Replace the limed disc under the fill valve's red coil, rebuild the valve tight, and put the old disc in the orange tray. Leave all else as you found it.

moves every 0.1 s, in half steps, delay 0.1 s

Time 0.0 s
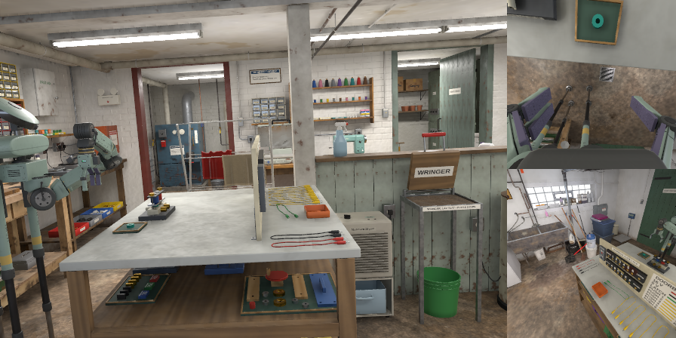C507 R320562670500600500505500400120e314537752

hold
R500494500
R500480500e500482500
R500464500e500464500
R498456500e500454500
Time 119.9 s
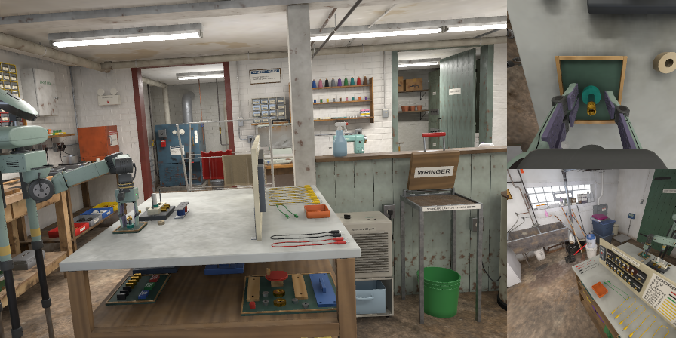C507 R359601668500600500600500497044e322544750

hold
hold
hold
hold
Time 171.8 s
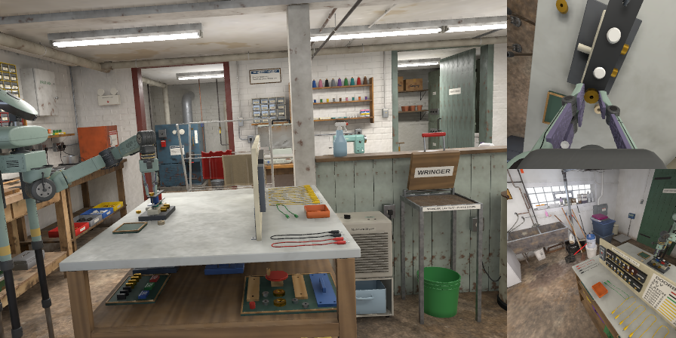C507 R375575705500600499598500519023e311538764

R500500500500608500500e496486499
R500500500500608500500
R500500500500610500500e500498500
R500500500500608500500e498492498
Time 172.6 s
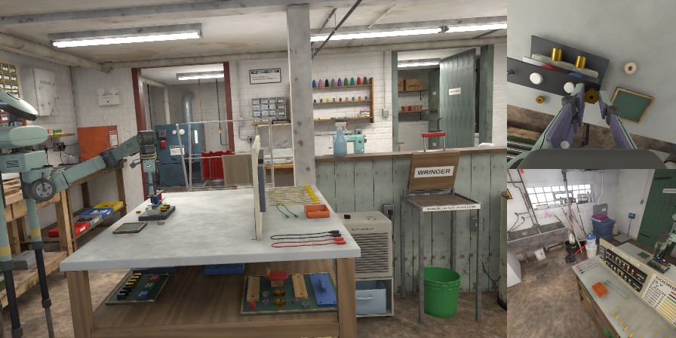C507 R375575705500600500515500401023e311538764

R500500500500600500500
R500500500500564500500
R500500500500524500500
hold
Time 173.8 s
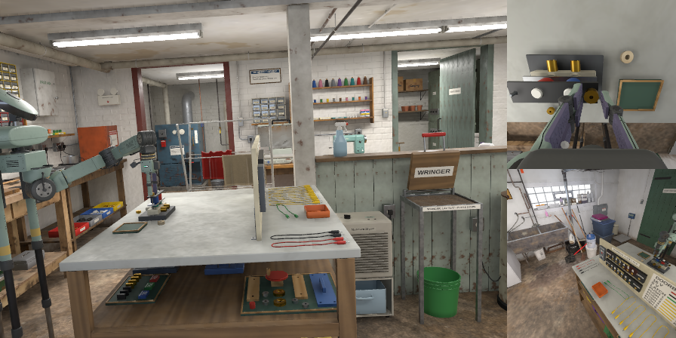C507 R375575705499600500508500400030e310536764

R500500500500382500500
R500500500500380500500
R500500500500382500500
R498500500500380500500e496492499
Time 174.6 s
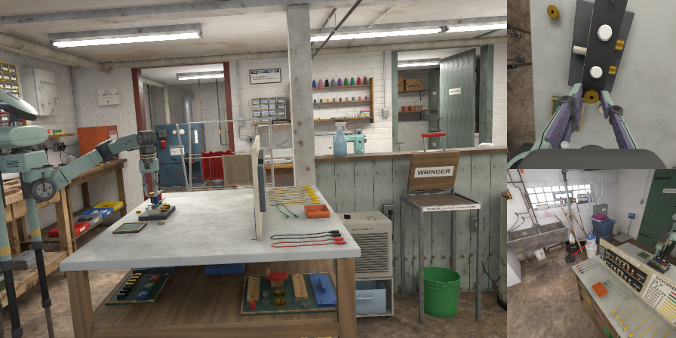C507 R375575705500600500597500526030e307529763

R500500500500382500500
R500502500500380500500e502506502
R500498500502382500500e502504502
R500500500500382500500e502502500
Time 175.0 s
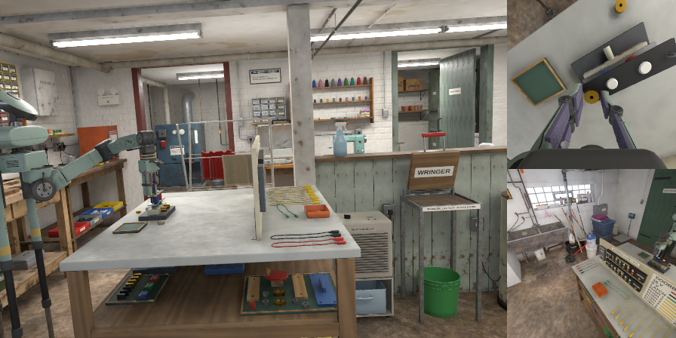C507 R375575705500600500542500591030e307528763

R500500500500380500500e500500500
R500500500500382500500e498496498
R500500500500382500500e502502500
R500500500500380500500
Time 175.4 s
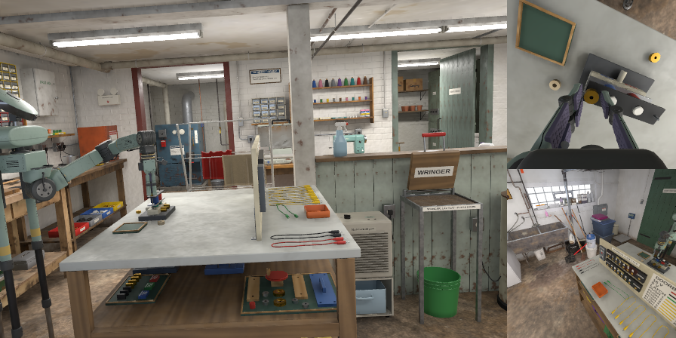C507 R375575705500600500457500590030e307528763

R500500500500382500500e502502500
R500500500502384500500e502502500
R500502500500384500500
R500500500500380500500e498492498
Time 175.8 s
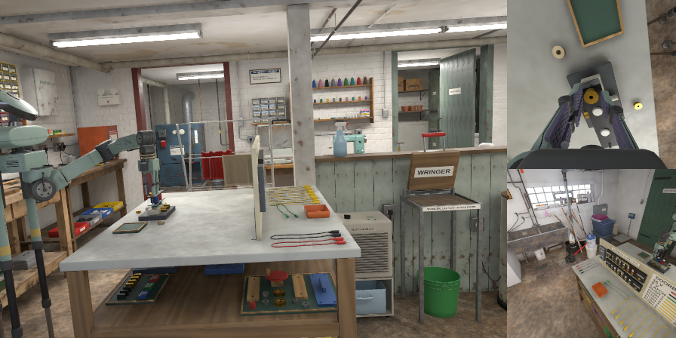C507 R375575705500600500403500525030e307528763

R498498500500390500500e500500500
R500500500500430500500
hold
R500500500500496500500
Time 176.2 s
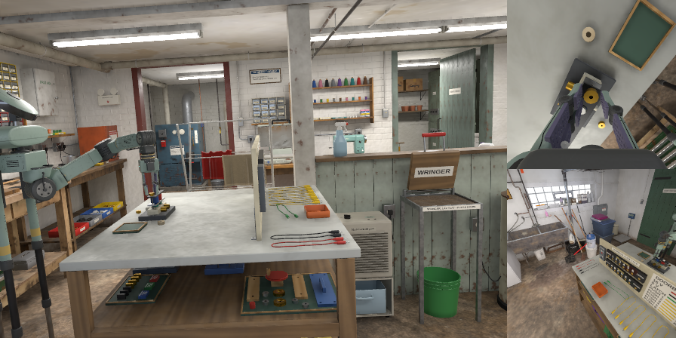C507 R375575705500600500412500453030e307527762

hold
hold
R500500500500504500489
R500500500500506500500
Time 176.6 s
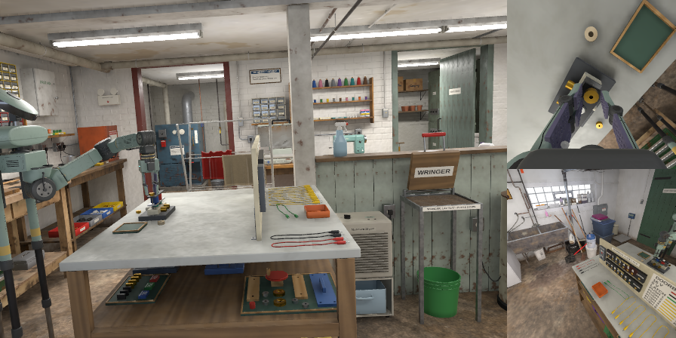C507 R375575705500600500413500451030e307526762

R500500500500514500500
R500500500500528500500
R500500500500560500500
R500500500500590500500
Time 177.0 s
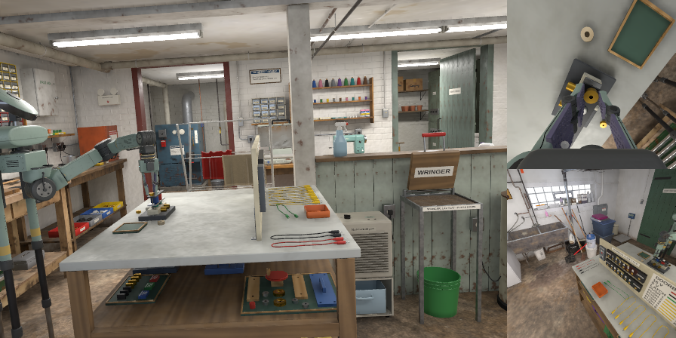C507 R375575705500600500408500462023e307527762

R500500500500606500500
R500500500500608500500
R500500500500610500500
R500500498500610500500e512532502
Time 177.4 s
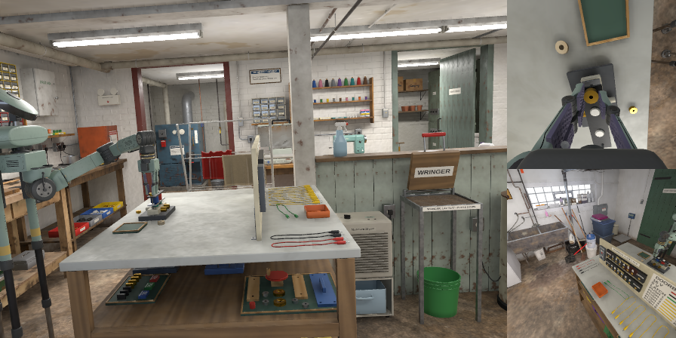C507 R375575705500600501405500532023e309532764

R500500498500608502500
R500500498500608502500
R500500498498608500500e500498500
R500500498498608500500
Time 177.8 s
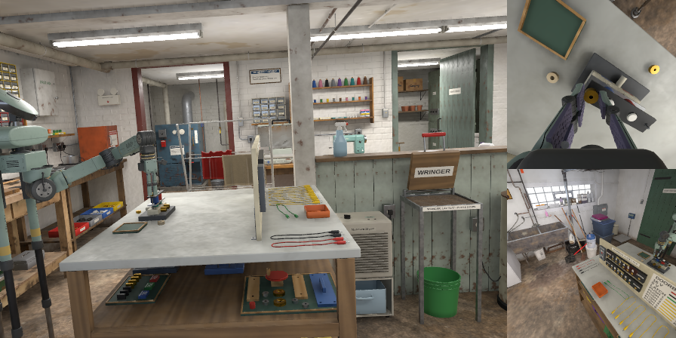C507 R375575705500600501458500591023e311538764

R500500498500610500500
R500500498500610500500e500500500
R498500498500608500500e496490501
R498500498500610500500
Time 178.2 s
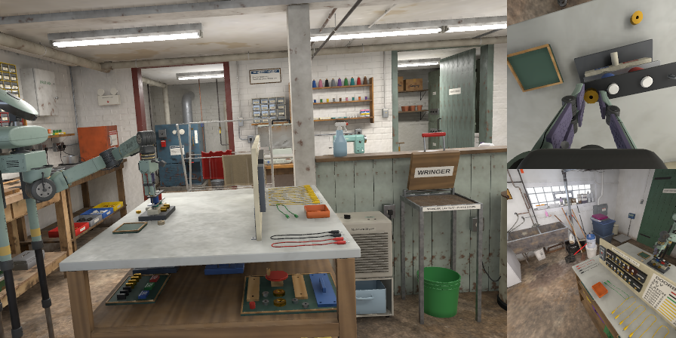C507 R375575705501600500536500593023e311538764

R498500498500608502500e504508499
R498500498500606502500e500494498
R498500498500608502500
R498500500500608502500e500504500
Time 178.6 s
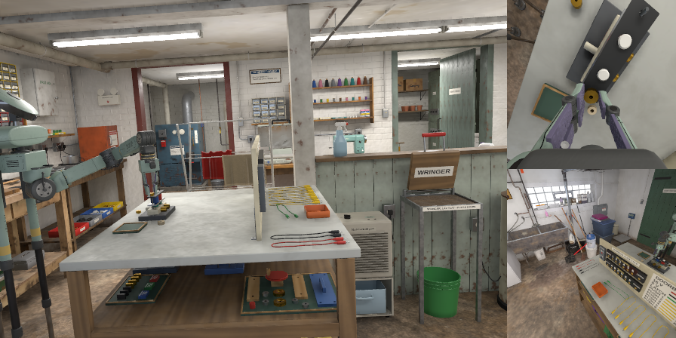C507 R375575705500600500592500538023e311537764

R498500500500608502500e496492499
R498500500500610502500
R498500500500610502500
R498500500500610502500e498496500
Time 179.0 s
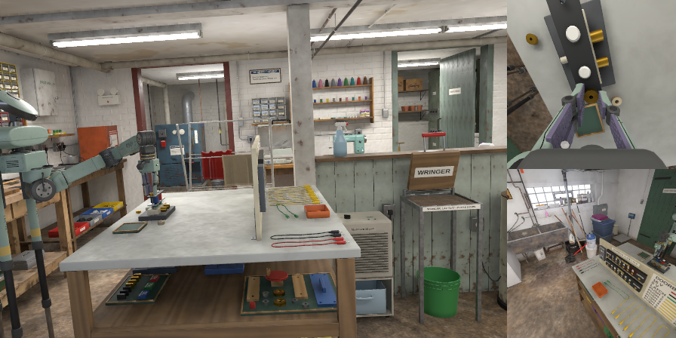C507 R375575705500600500592500461023e311537764

R498500500500606500500
R498500500500608500500e502506502
R500500500500608502500e498498500
R500500500500608502500e498492498
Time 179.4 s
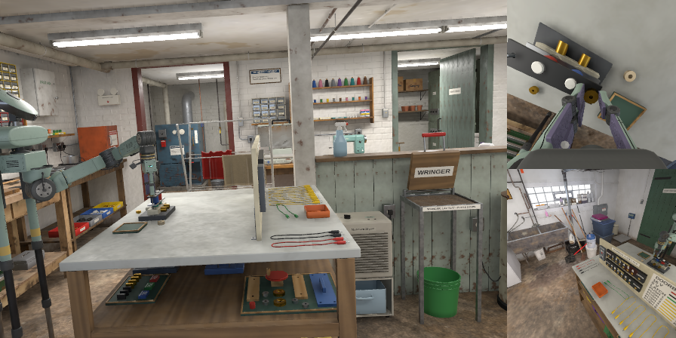C507 R375575705500600500535500406023e311538764

R500500500500610500500
R500500500500602500500
R500500500500566500500
hold
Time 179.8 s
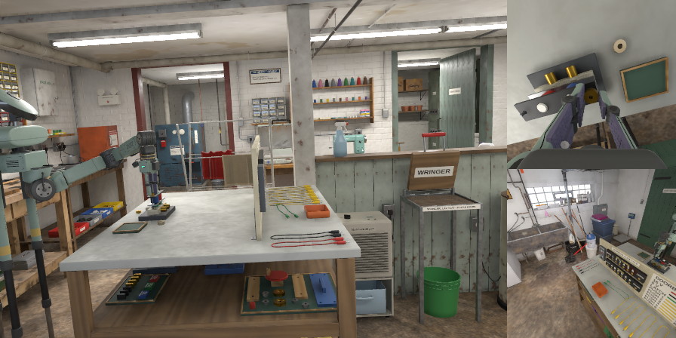C507 R375575705500600500458500409023e312539764

hold
hold
R500500500500500500513
hold
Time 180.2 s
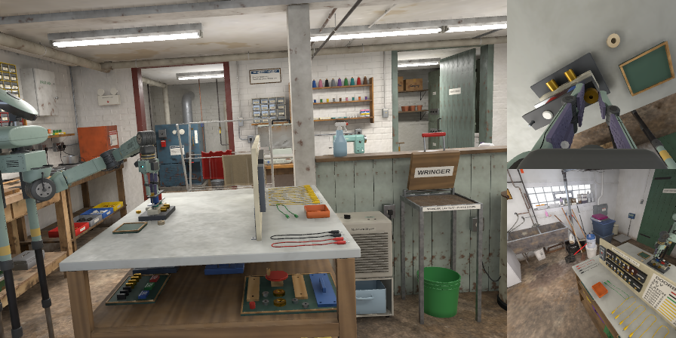C507 R375575705500600500449500414023e312540764

hold
hold
hold
hold
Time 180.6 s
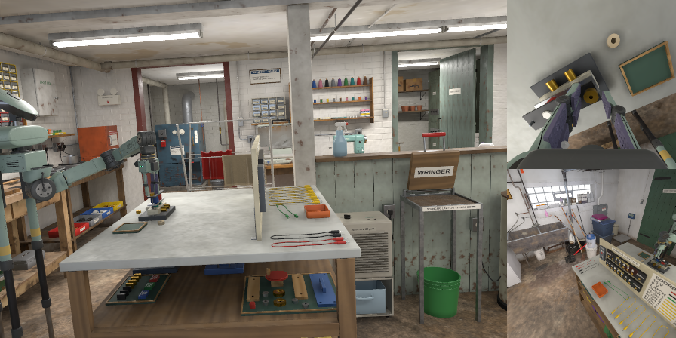C507 R375575705500600500449500414036e312540764

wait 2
R500488500
R500474500500498500500
R497462505500486500500
R491458511500470500500
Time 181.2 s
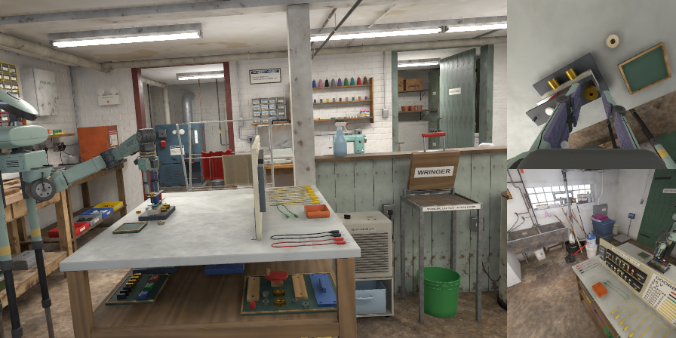C507 R375571705500600500451500413036e312538763

R479472527500438500500
R468492543500408500500
R457512556500392500500e439478553
R450522565500388500500
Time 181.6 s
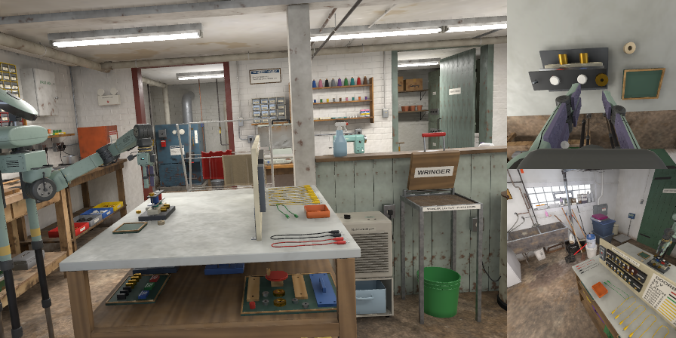C507 R370567712500600500501500400036e307534767

R445524570500386500500
R443524572500384500500
R443526572498384500500
R443528572498384502500e417496546
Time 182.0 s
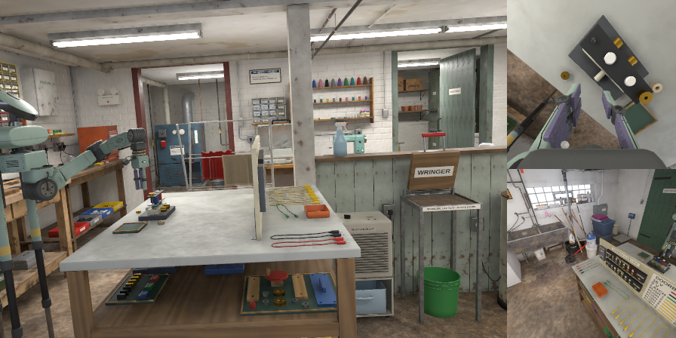C507 R358573727501600500576500435036e290529779

R452528563500386502500e432506538
R459536552500384502500e442508530
R474552534500386500500e463520523
R486568518500388500500e480522517
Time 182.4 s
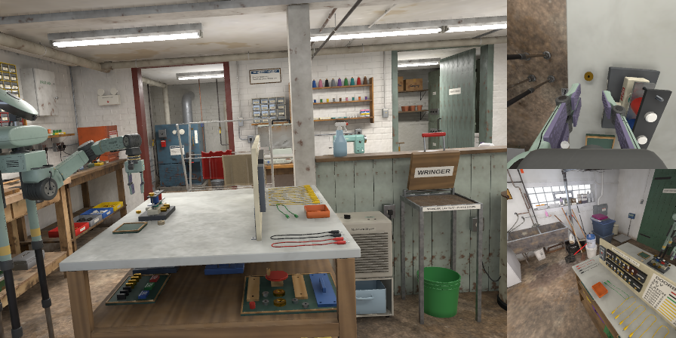C507 R348580739500600500599500515036e274530788

R495578507500404502500e500540516
R498578502500424500500e506542513
R500560498500456500500
R500536500500482500500
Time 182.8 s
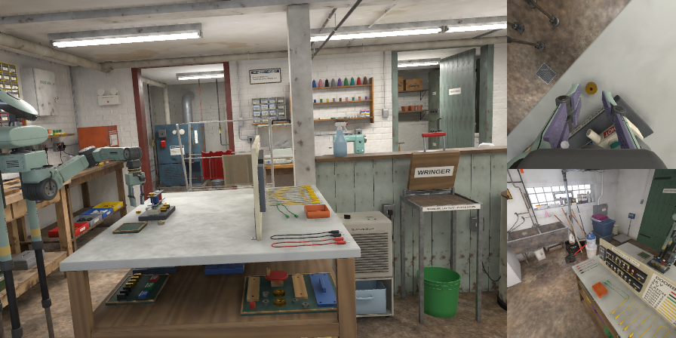C507 R347596741500600500570500571036e272537791

R500516500
R500506500
hold
hold
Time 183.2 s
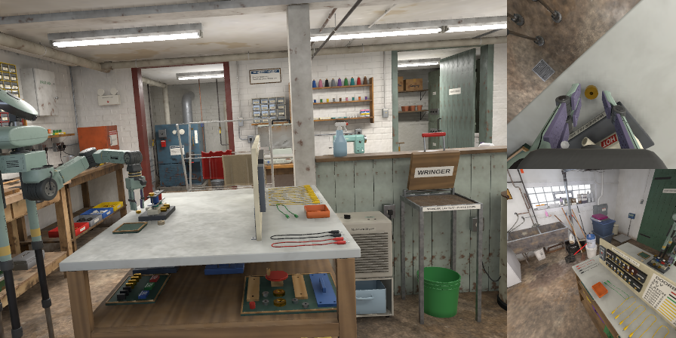C507 R347599741500600500567500574036e272539792

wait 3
R500506500
R500514500
R500518500
R500518500
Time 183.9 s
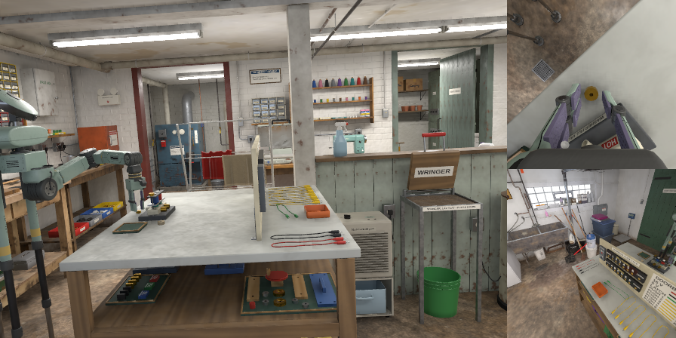C507 R347601741500600500567500574036e272539792

hold
R500504500
hold
R500500500
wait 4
R500500500500500500483
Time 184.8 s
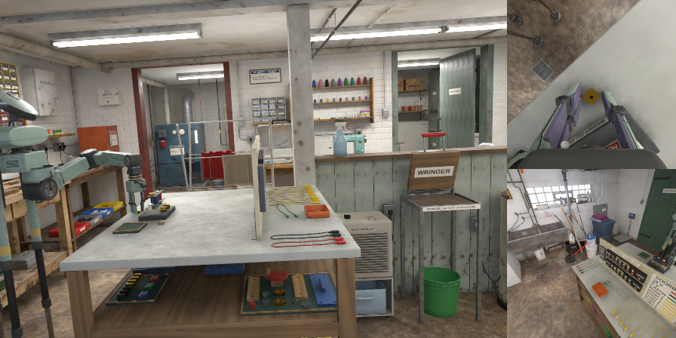C507 R347603741500600500567500574036e273541792

hold
hold
hold
hold
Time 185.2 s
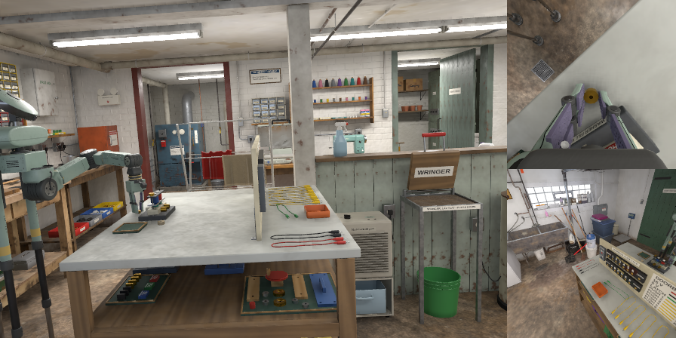C507 R347603741500600500568500574024e273541792

hold
R500500500500500500495
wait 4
R500488500
R500472500
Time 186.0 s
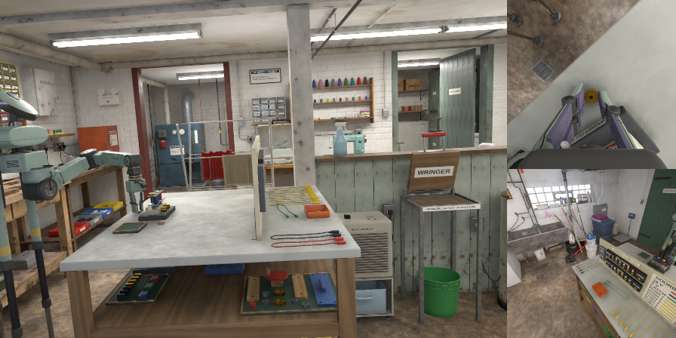C507 R347603741500600500568500574023e273541792

R500456500
R500446500
R500440500
R500440500
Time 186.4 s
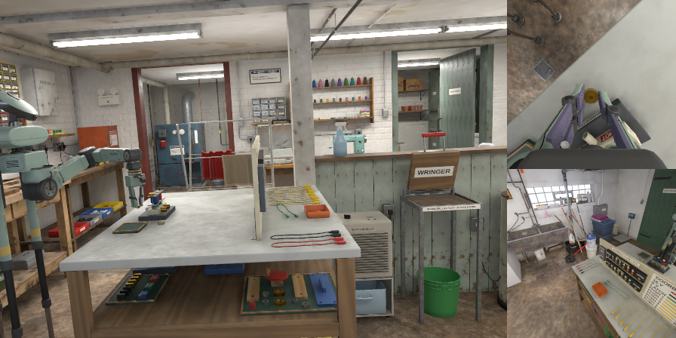C507 R347595741500600500568500574023e272537791

R502446500500492500500
R506454499500476500500
R512458500500444500500e511490492
R522462499500414500500e518486487
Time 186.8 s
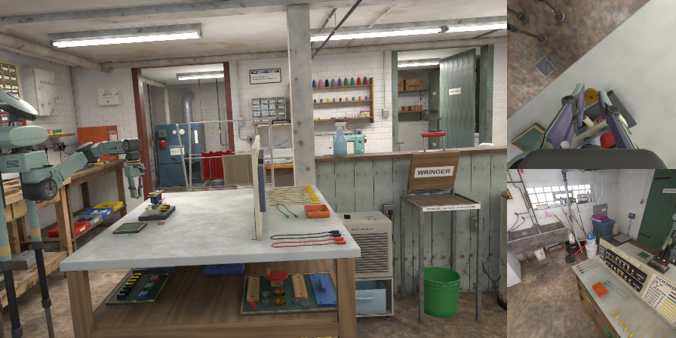C507 R347583741500600500561500579023e271531789

R534468497500394500500e530490484
R542470496500386500500e535484477
R548474497500386500500e539492478
R550472499502382500500e539484473
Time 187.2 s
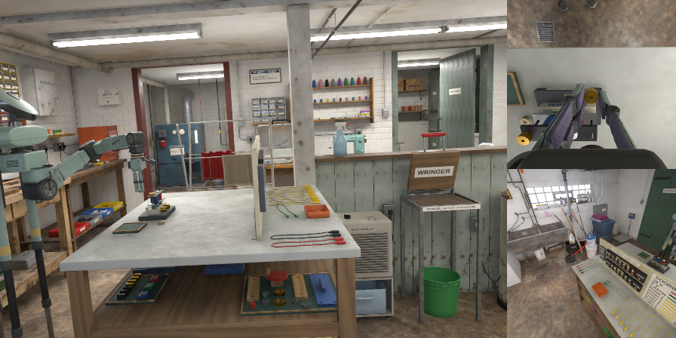C507 R354575740500600500494500600023e277529786

R552474497502382500500e543494474
R550474497502384498500e538488471
R550474497500382498500e540490470
R550474497500382498500e538490469
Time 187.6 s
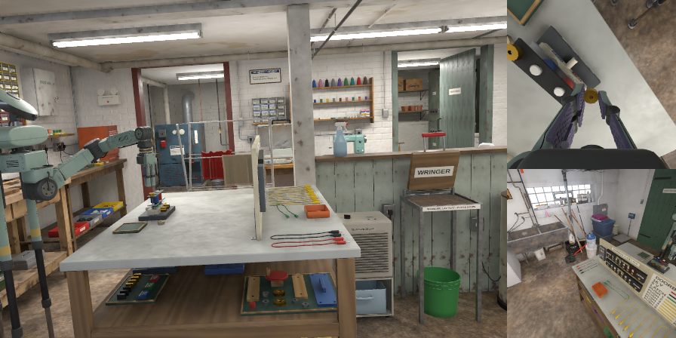C507 R365570740500600500420500560023e286526780

R542484498500384500500e530488472
R532494500502386500500e526500480
R522504499502402498500e517504490
R516516500500422498500
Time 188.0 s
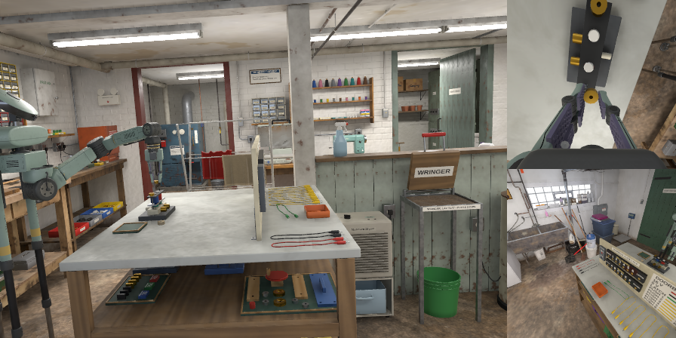C507 R374566739499600500403499477023e293525774

R510522501500454500500
R504524499500482500500
R500516498
hold
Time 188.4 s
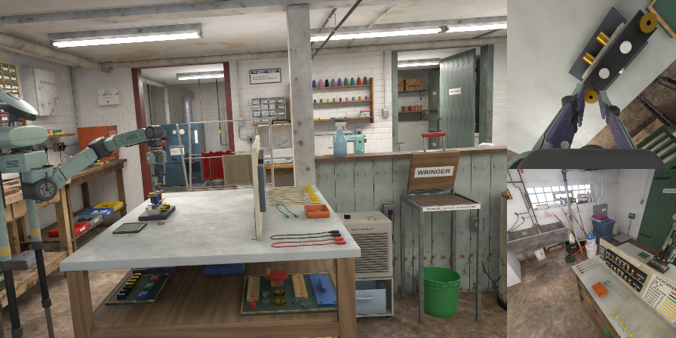C507 R376570739500600500418500442023e295526773

R500500500500500500500
hold
R500500500
hold
hold
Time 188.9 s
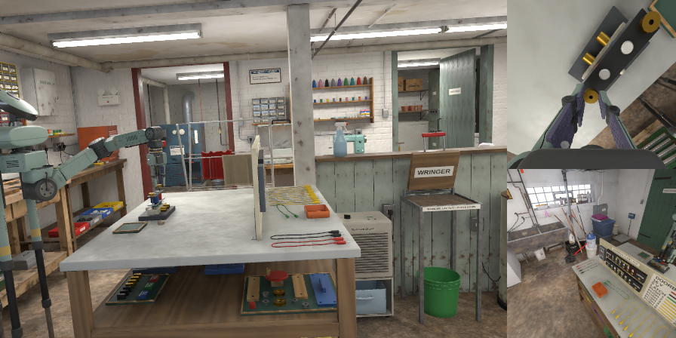C507 R376571739500600500418500442023e295526774

hold
R500502500
R500506500
R500510500
R500510500
R500510500
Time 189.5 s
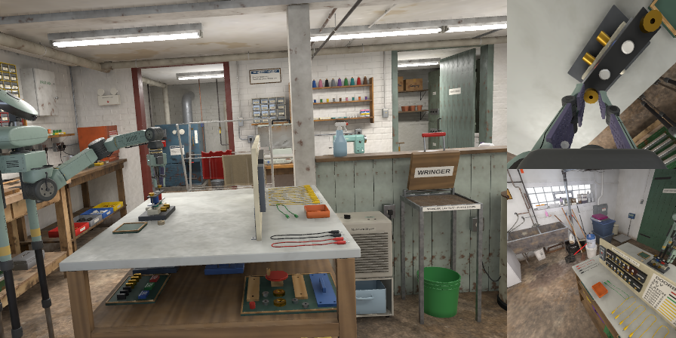C507 R376572739500600500418500442023e294526774

R498510500
R498508500
R500504500
hold
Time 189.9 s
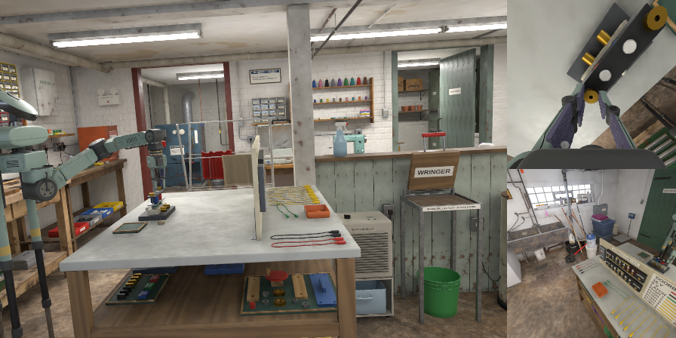C507 R376574739500600500418500442023e294527775

hold
R500502500500510500500
R500502500500524500500
R500502500500542500500
R500502500500562500500
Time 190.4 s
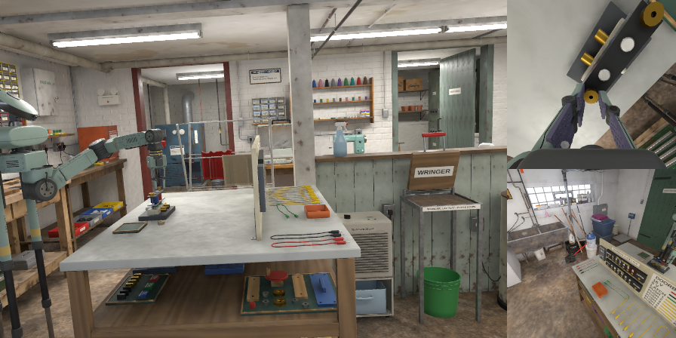C507 R376574739500600500414500449023e294528775

R500502500500584500500
R500502500500600500500
R500502500500610500500
R500502500500610500500
